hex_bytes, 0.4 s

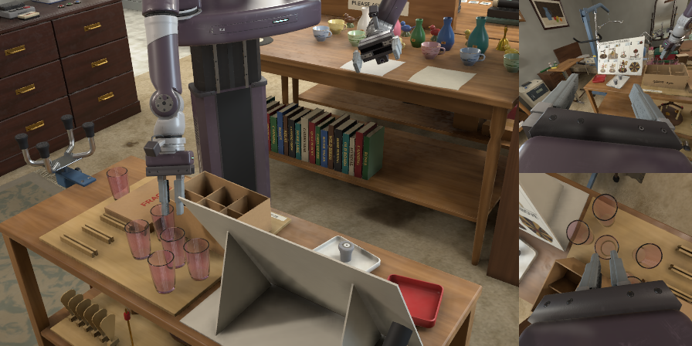R -218 663 1038, 0 90 -44, -100 2 3, 20. L 277 493 1446, -21 7 -97, -90 37 22, 94. Base. Camera 796, -2 49 87, 100 5 0

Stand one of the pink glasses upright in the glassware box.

89C94885D99E8104EDC98800800800800800800000800800800
